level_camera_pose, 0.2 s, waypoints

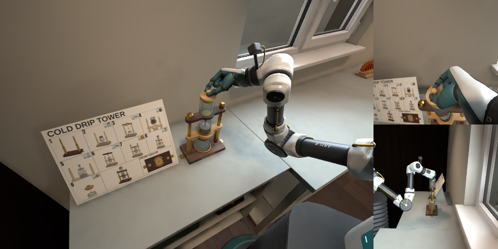R 84 328 514, -74 65 -18, -25 -2 97, 5, tips 16 33 124, 16 60 126, 6 45 62, -10 43 56, -22 42 51. Base. Camera 662, 1 69 72, 100 -1 0
R521582379426565482475498597005t500500500i500500500m500500500r500500500l500500500 B500500500

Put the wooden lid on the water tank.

R521582379426565482475498597006t500498500i500502500
